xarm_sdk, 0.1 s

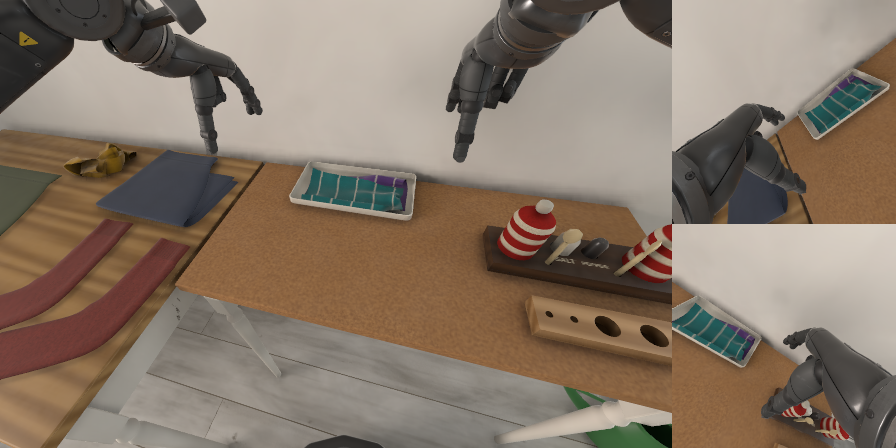R 550 -70 273, 7 3 -100, 100 -5 7, 96, tips 15 -13 123, 24 106 124, 7 107 125, -10 40 66, -21 39 60. L 551 269 253, 6 -4 -100, -98 17 -7, 96, tips 15 12 123, 24 -105 124, 6 -106 126, -10 -40 66, -21 -39 59. Base. Head 12 36. Camera 181 19 454, 66 16 -73, 20 -98 -4
right.set_servo_cartesian([549.9, -70.4, 272.9, 176.0, -1.9, 87.4])
right.set_gripper_position(850)
right.move_thumb(15.1, -12.6, 122.9)
right.move_index(23.7, 105.9, 124.2)
right.move_middle(6.6, 106.6, 124.9)
right.move_ring(-9.7, 39.9, 66.0)
right.move_little(-21.3, 39.3, 59.9)
left.set_servo_cartesian([550.5, 269.3, 252.8, -176.0, -1.6, -99.6])
left.set_gripper_position(850)
left.move_thumb(14.6, 12.0, 122.9)
left.move_index(23.9, -105.5, 124.2)
left.move_middle(6.5, -105.8, 125.6)
left.move_ring(-9.8, -40.0, 65.9)
left.move_little(-21.4, -39.5, 59.3)
base.move(0.0, 0.0, 0.0)
head.move(11.6, 35.6)

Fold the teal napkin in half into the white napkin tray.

finish()
